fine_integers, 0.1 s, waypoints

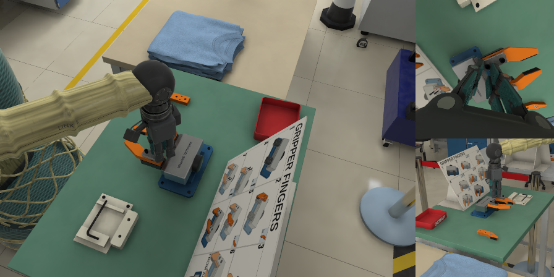R 793 -12 101, 0 0 -100, -77 64 0, 16. Camera 1060 -401 787, -21 55 -81, 92 38 2
79324,-1240,10094,13310,-28393,27,1638

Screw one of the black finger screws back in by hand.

78687,-943,10068,19576,-24505,42,1638
